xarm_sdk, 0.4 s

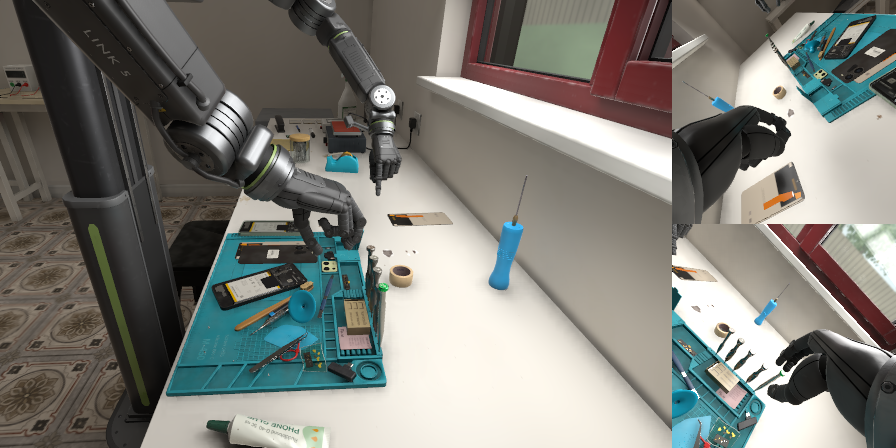R 349 -383 937, 20 5 -98, 96 17 20, 26, tips 12 20 105, 20 59 106, 5 59 106, -8 34 55, -18 33 50. L 484 53 851, -6 0 -100, -13 99 1, 0, tips 28 -65 79, 24 -89 104, 5 -33 54, -8 -32 49, -18 -31 46. Base. Camera 324 -808 1180, 6 89 -45, 100 -6 2
right.set_servo_cartesian([349.0, -383.0, 936.8, 168.2, -1.0, 100.1])
right.set_gripper_position(277)
right.move_thumb(12.2, 20.2, 105.0)
right.move_index(20.1, 59.1, 105.7)
right.move_middle(5.3, 59.1, 105.6)
right.move_ring(-8.0, 33.6, 55.2)
right.move_little(-17.8, 32.6, 49.7)
left.set_servo_cartesian([483.9, 52.9, 850.6, 179.4, -3.2, -172.7])
left.set_gripper_position(0)
left.move_thumb(27.7, -65.2, 79.1)
left.move_index(23.6, -89.1, 104.2)
left.move_middle(4.6, -33.4, 53.7)
left.move_ring(-7.9, -31.7, 49.4)
left.move_little(-18.2, -31.3, 46.2)
base.move(0.0, 0.0, 0.0)

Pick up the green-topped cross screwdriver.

right.set_servo_cartesian([405.7, -403.8, 902.6, 175.3, -2.6, 100.3])
right.move_thumb(11.5, 20.1, 105.0)
right.move_index(20.8, 58.9, 104.8)
right.move_middle(5.3, 59.0, 105.7)
right.move_ring(-8.1, 33.6, 54.7)
right.move_little(-17.3, 32.9, 49.5)
left.set_servo_cartesian([484.0, 52.9, 850.4, 179.3, -3.2, -172.8])
left.move_thumb(27.7, -65.3, 78.9)
left.move_index(24.0, -92.3, 102.3)
left.move_middle(4.6, -33.4, 53.6)
left.move_ring(-7.9, -31.8, 49.3)
left.move_little(-18.1, -31.3, 46.1)
base.move(0.0, -0.1, 0.0)
